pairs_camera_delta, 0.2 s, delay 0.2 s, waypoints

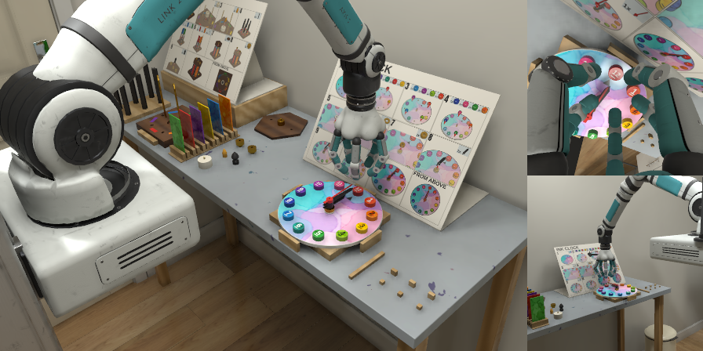R 211 -20 1128, 7 83 55, 33 50 -80, 50, tips 0 -39 147, 28 -9 147, 17 24 147, -18 25 147, -28 -9 147. Base. Camera 721, -7 -83 -55

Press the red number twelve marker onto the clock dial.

position x=+1 y=+8 z=+6 rotation rx=+0.2 ry=-0.1 rz=+0.0 grip=-10 thumb thumb_x=+0 thumb_y=+11 thumb_z=-1 index index_x=-3 index_y=+0 index_z=-1 middle middle_x=-1 middle_y=-2 middle_z=-1 ring ring_x=+1 ring_y=-2 ring_z=+0 little little_x=+3 little_y=+1 little_z=-1 | base forward=+0 left=+0 turn_left=+0.0
